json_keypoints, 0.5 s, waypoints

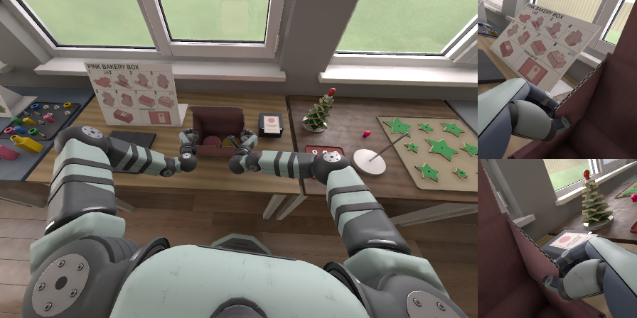R 603 43 114, 83 45 -33, 47 -88 1, 0, tips 14 33 104, 18 44 104, 4 44 104, -10 38 101. L 586 267 113, 89 -32 -33, -34 -94 0, 0, tips 13 -34 104, 16 -44 104, 4 -45 104, -10 -39 101. Base. Head 7 58. Camera 119 9 663, 53 7 -85, 12 -99 0
{"right": {"points": [503.2, -10.1, 153.0, 598.5, 52.2, 113.7, 607.9, 34.5, 113.9], "thumb": [13.8, 33.2, 103.8], "index": [17.7, 44.2, 104.5], "middle": [3.6, 44.3, 104.1], "ring": [-10.1, 37.9, 100.6]}, "left": {"points": [479.1, 305.4, 152.3, 582.5, 257.7, 113.1, 589.2, 276.5, 113.2], "thumb": [13.1, -33.5, 103.7], "index": [16.2, -44.5, 104.2], "middle": [3.6, -45.1, 104.0], "ring": [-10.3, -39.0, 100.7]}, "base": [0.0, 0.0, 0.000], "head": [0.125, 1.013]}

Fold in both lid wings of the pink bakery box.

{"right": {"points": [505.7, -9.2, 149.7, 599.3, 54.4, 108.5, 609.0, 36.9, 108.6], "thumb": [15.7, 54.9, 93.0], "index": [16.5, 33.1, 99.6], "middle": [4.2, 38.2, 101.1], "ring": [-10.0, 37.8, 100.6]}, "left": {"points": [480.7, 305.0, 161.5, 582.4, 255.0, 120.6, 589.9, 275.0, 120.6], "thumb": [13.4, -32.7, 103.8], "index": [16.7, -45.4, 104.5], "middle": [3.6, -46.3, 104.2], "ring": [-10.4, -40.5, 100.7]}, "base": [0.6, 0.2, 0.000], "head": [0.121, 1.005]}
